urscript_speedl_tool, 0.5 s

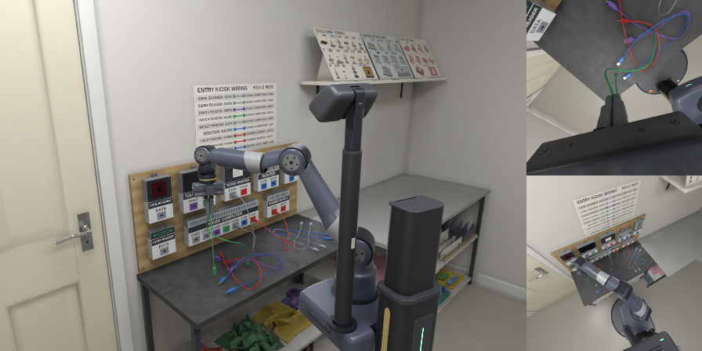R -204 522 1339, 3 99 -13, 95 1 32, 2. Base. Camera 820, 0 27 96, 100 0 0

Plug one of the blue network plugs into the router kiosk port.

speedl(in_tool([0.018, 0.052, -0.048, 0.00, 0.02, 0.00]), a=5)
rq_move(255)
set_base([0.000, 0.000, 0.000])
